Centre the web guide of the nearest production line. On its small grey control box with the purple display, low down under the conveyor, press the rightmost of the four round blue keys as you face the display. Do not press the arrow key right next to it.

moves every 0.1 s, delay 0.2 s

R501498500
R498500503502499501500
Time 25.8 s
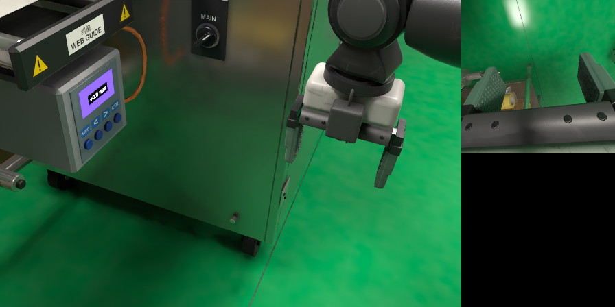C538 R537584355500600500593500464094e559533341

R495504508505497504500
R490508514509495506500
R487511518512493508500
R484513521514492509500
R483513522515491509477
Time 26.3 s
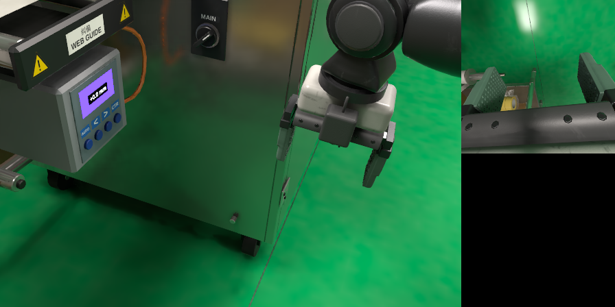C538 R533588362491598515595513473094e559537341

R482512522515491509500
R483512521515490509476
R483512521515490508500
R483512521515490508477
R482511521515490507500
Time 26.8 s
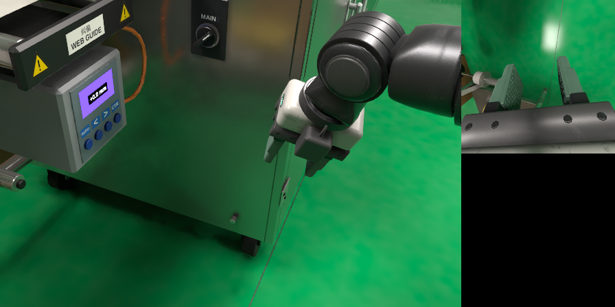C538 R525595372474590536595530493047e558547341

R482510521515489507476
R482511520515489507500
R482510520515489507500
R481510519515489506500
R481509519515489506500
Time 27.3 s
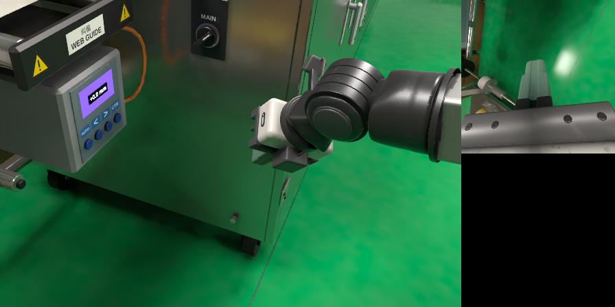C538 R514602385455571553589538524000e557560344

R481509519515489506500
R481509518515489506500
R480508517515489506500
R480508517515489505500
R479507517515489505500
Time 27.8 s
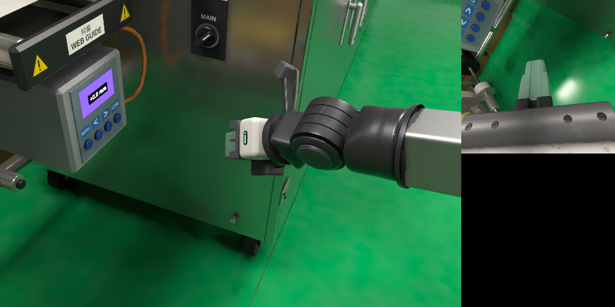C538 R504607395438550560578535552000e555574351

R479507516515488506500
R479506516514488506500
R479505516514489506500
R478505514514489506500
R477504513515488506500
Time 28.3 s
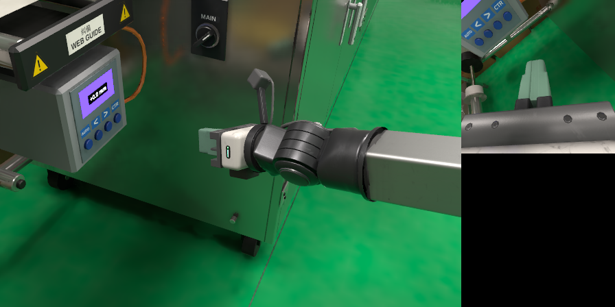C538 R493612404422528556562523575000e551588361

R477502513515488506500
R477501512514488506500
R478501510513489506500
R481500507511491506500
R485498505509493505500
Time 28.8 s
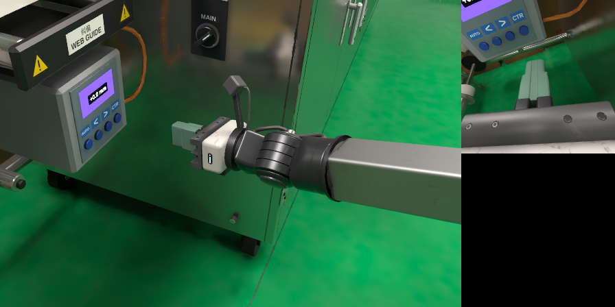C538 R481614410410507543543506590000e544600374

R489497503507495503500
R494498502504497502500
R498498501
hold
hold
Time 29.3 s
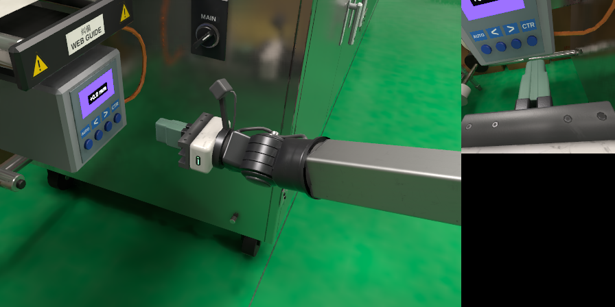C538 R477613412407500537537500593000e540604379

hold
hold
hold
R501496501
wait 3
R489498502
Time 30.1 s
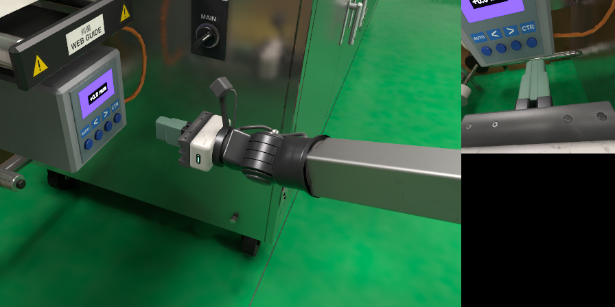C538 R477613412407500537537500593000e541603379

R477497504500499500500
R469497506
R470498506
R475498505
R482498504
R488498504
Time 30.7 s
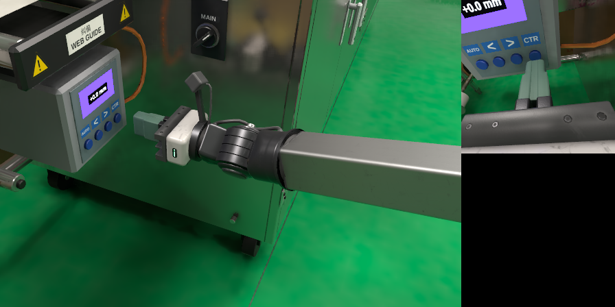C538 R464613415407500536536500593000e527604383

R491498504
R492498503
R493498502
R495498502
hold
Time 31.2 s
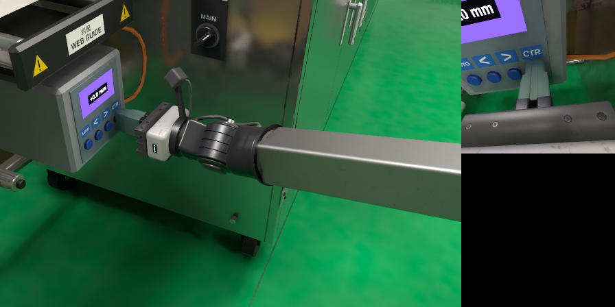C538 R458612417407500536536500593000e523604385

hold
R506498498
R518498494
R534497489
R547497485500500500540
R553498483500500500540
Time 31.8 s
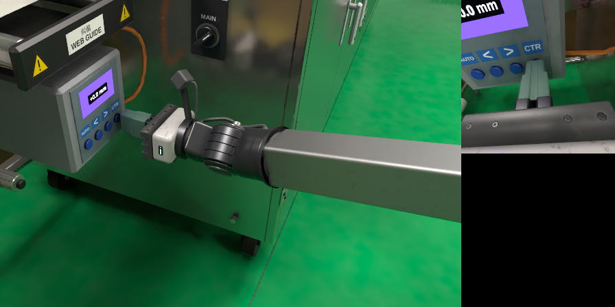C538 R468612413407500536536500593000e530603382

R552499483500500500540
R545498485500500500540
R537497488500500500540
R527498491500500500540
R518499494500500500519
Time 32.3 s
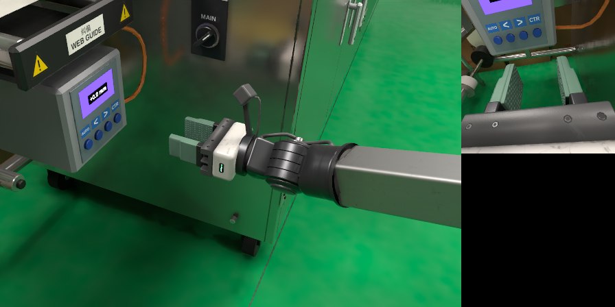C538 R491612404407500536536500593086e553602372

R509499497
hold
hold
hold
hold
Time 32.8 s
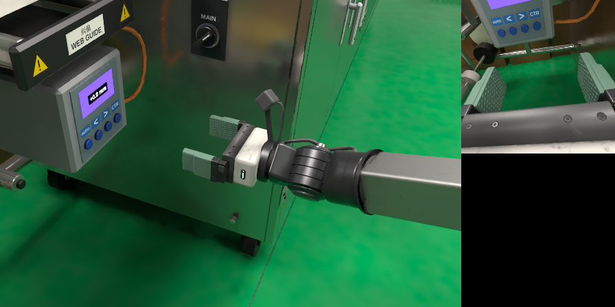C538 R494612403407500536536500593094e557602370

hold
hold
hold
hold
hold
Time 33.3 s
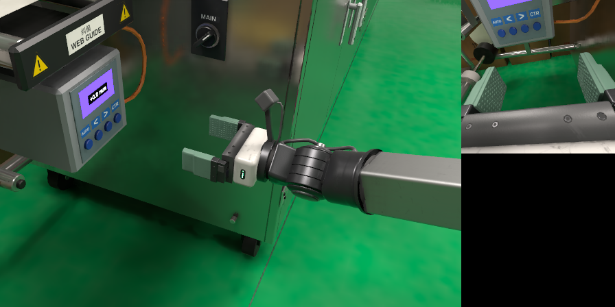C538 R494612403407500536536500593094e557602370

hold
hold
hold
hold
hold
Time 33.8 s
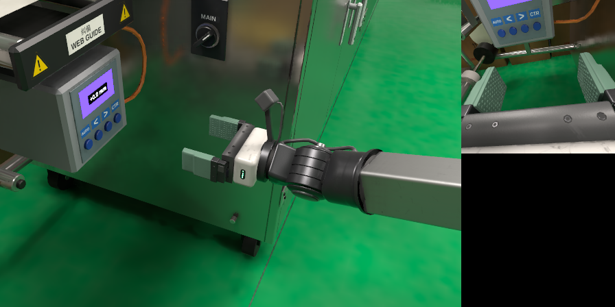C538 R494612403407500536536500593094e557602370

done
